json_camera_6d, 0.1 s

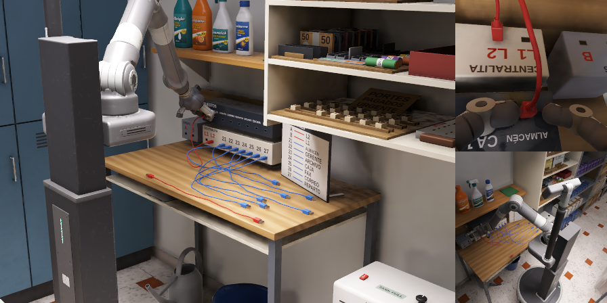R -103 -155 2647, 39 51 76, -75 -30 58, 22, tips 0 -24 158, 30 123 158, 0 22 160, -30 124 157. Camera 1544, 0 -96 -27
{"arm": {"position": [-0.103, -0.155, 2.647], "rotation": [-0.526, 0.806, -0.271, -0.755, -0.296, 0.585], "gripper": 0.022, "thumb": [0.000, -0.024, 0.158], "index": [0.030, 0.123, 0.158], "middle": [0.000, 0.022, 0.160], "ring": [-0.030, 0.124, 0.157]}}

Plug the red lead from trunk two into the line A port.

{"arm": {"position": [-0.103, -0.154, 2.646], "rotation": [-0.526, 0.806, -0.270, -0.755, -0.297, 0.585], "gripper": 0.017, "thumb": [0.000, -0.020, 0.158], "index": [0.030, 0.125, 0.157], "middle": [0.000, 0.018, 0.160], "ring": [-0.030, 0.124, 0.158]}}
